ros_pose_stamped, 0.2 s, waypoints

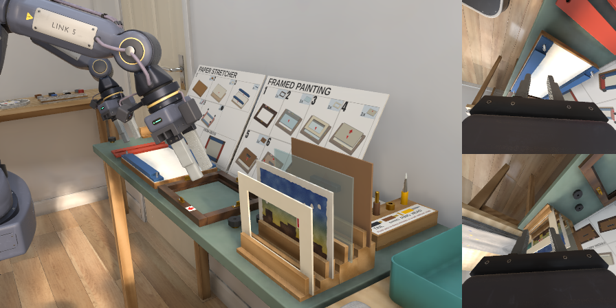R 415 -577 184, 29 -31 -91, 73 69 0, 42. L 490 43 95, 18 -40 -90, 91 42 0, 33. Base. Camera 97 -1237 440, 48 82 -31, 86 -51 -5
right_pose: {position: {x: 0.4149, y: -0.5767, z: 0.1841}, orientation: {x: 0.386, y: 0.897, z: -0.086, w: 0.199}}
right_gripper: {position: 0.0418}
left_pose: {position: {x: 0.4896, y: 0.0429, z: 0.0948}, orientation: {x: 0.526, y: 0.821, z: -0.121, w: 0.187}}
left_gripper: {position: 0.0335}
base: {forward: 0.0000, left: 0.0000, turn_left: 0.000}

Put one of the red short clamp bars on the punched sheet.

right_pose: {position: {x: 0.4150, y: -0.5768, z: 0.1840}, orientation: {x: 0.386, y: 0.897, z: -0.086, w: 0.199}}
left_pose: {position: {x: 0.4944, y: 0.0605, z: 0.0982}, orientation: {x: 0.457, y: 0.863, z: -0.105, w: 0.191}}
base: {forward: -0.0001, left: 0.0000, turn_left: 0.000}
